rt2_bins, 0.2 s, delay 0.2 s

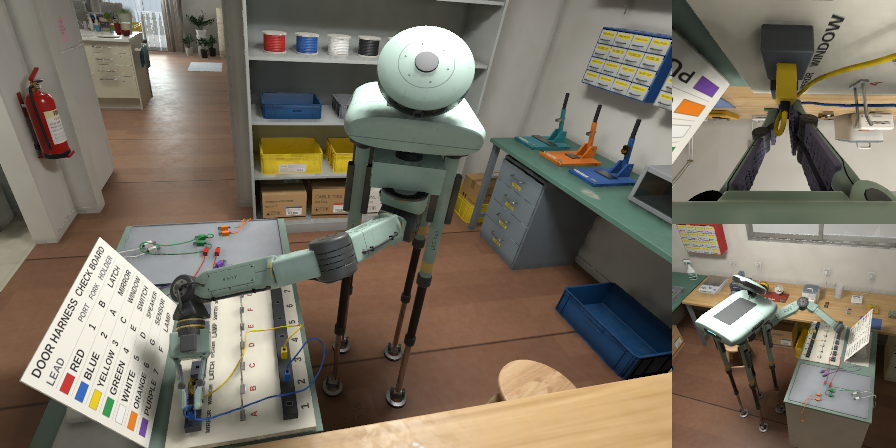R 761 -425 72, 78 29 -55, -35 94 0, 13. Base. Camera 1217 -108 861, -84 -7 -54, -13 99 7

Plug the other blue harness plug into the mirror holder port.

0 128 127 130 128 128 137 255 128 128 128
